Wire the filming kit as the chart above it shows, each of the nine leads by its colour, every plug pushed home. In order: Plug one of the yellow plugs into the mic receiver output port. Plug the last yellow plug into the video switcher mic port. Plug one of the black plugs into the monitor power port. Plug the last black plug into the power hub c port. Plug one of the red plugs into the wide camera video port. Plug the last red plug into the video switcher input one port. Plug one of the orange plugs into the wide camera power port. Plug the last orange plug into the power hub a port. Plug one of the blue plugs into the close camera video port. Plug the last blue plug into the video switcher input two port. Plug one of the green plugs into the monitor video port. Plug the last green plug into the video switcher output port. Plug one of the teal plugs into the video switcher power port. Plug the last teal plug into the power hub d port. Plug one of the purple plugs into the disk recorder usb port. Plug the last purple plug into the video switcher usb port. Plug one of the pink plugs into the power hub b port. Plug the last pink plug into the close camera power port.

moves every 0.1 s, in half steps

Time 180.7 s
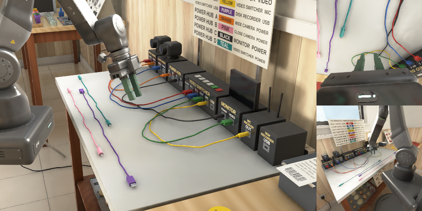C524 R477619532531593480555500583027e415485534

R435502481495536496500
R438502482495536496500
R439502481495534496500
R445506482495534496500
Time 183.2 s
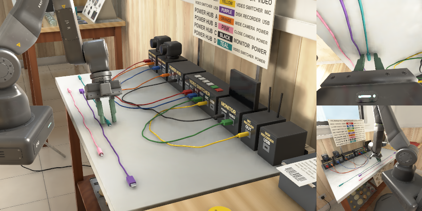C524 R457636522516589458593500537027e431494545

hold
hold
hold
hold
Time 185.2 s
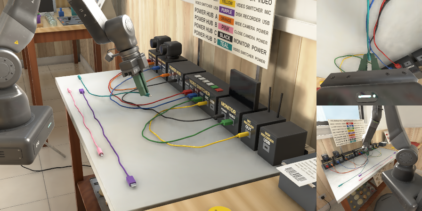C524 R487621549533594487535500594010e421489542

R547496545501464497500
R546496543500464496500
R545496541499464494500
R544496542499464494500
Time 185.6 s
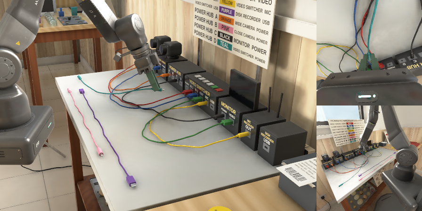C524 R497621559538592497508500600010e425491545

R544496542501464493500
R544496542501464490500
R545500541501464490500
R545510537501466493500
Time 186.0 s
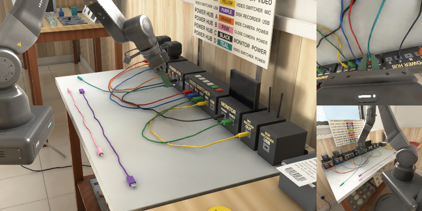C524 R507621569543590508481500598010e429494547

R544520531503470496500
R538524523501476497500
R527524515501482497500
R515516507500488500500
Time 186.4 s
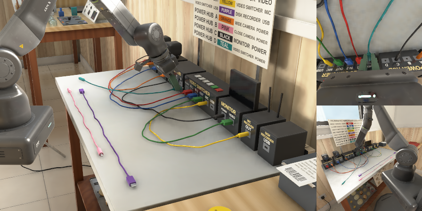C524 R515627574543589516465500594010e436500550

hold
R498500496500500500500
R496498497
hold
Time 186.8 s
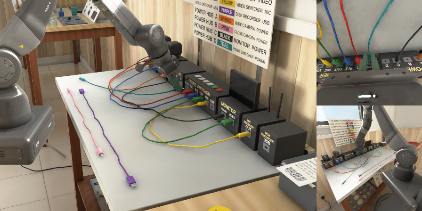C524 R515627574542589516464500593010e437501551

hold
R505498502
R512498505
R515498507
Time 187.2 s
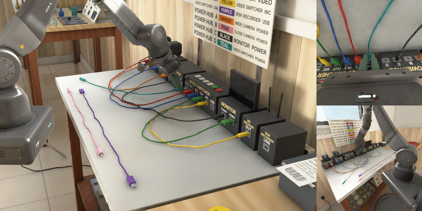C524 R517627575542589516464500593010e438502551

R515498506
R515498506
R517498507
R520498507
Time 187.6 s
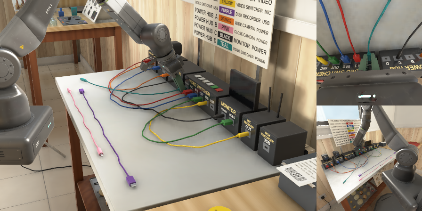C524 R519627576541590516464500593010e439503552

R523498508
R519498506
R514498504
R508498502
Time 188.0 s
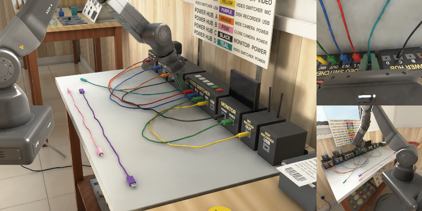C524 R520627576541590516464500593010e440504552

R502498499
R499498498
hold
hold
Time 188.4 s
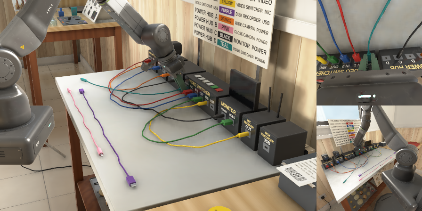C524 R520627576542589516464500593010e439503552

R500498500502500499510
hold
hold
hold
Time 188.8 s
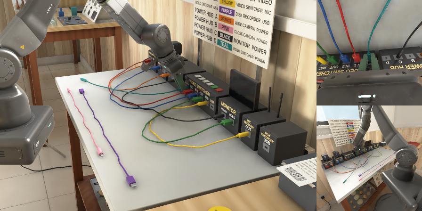C524 R520627576542589517464499593018e439503552

hold
hold
R495490496
R487476493
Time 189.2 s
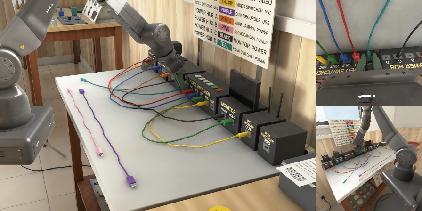C524 R520626576542589517464499593020e439503551

R473462497500496500500
R453454505500488500500
R434464518500478500500
R426482531500468500500
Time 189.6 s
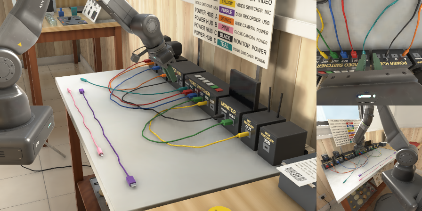C524 R509618579540589522453500588020e430495549

R424496539500464500500
R420500541500462500500
R420500541500462500500
R420500541500462500500
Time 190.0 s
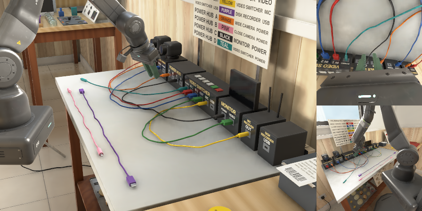C524 R491618588533589532430500571020e422491549

R420498541501462502500
R420498541501462502500
R420498541500460500500
R420500541500460500500
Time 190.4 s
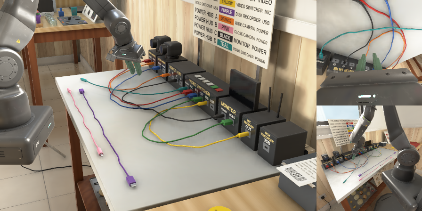C524 R474618597522589540412501547020e415489550

R419500540501462502500
R419498540501462502500
R419498540501462502500
R422500540500462500500
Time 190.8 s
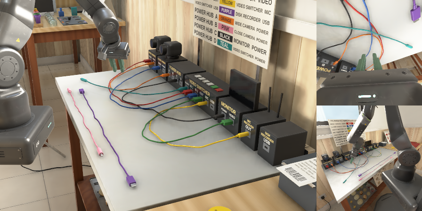C524 R456618606510589545402500520020e409487551

R421500539500462500500
R421500539501462502500
R421498539501462502500
R421498539500462500500
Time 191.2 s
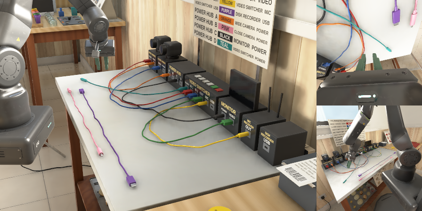C524 R439619615496589545400501491020e404487554

R420498537500462500500
R423500538501462502500
R433502532501462502500
R451504522501462502500
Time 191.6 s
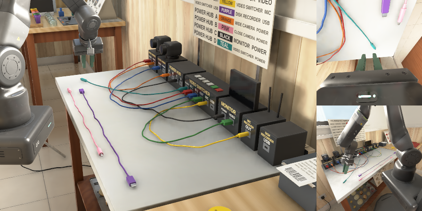C524 R423619623483589542407501463020e400488559

R467508511500462500500
R481510506500464500500
R490508503501470502500
R497506499501478502500
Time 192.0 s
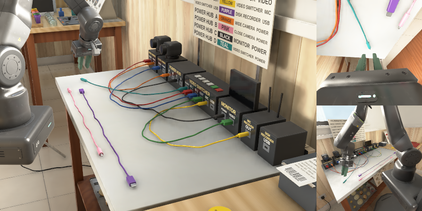C524 R419621624473589537419500441020e401490563

R501504497500488500500
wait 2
R499498498500500500500
hold
R499504498500498500500
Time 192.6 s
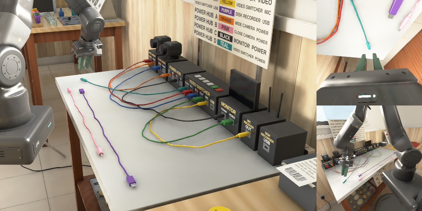C524 R419622624472589536422500438020e402491564

R497512499500494500500
R498526501500490500500
R497540504500484500500
R498544505500484500500
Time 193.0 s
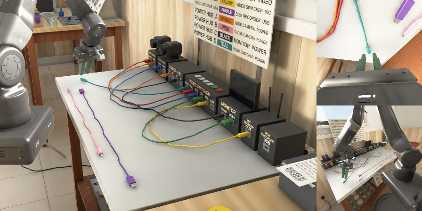C524 R419629625468589533428500431020e405494569

R497538504500488500500
R498528501
R497522499
R497514499
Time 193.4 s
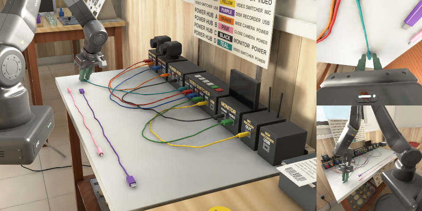C524 R418635626467589531430500428020e408499575

hold
hold
hold
R501498497500498500480
hold
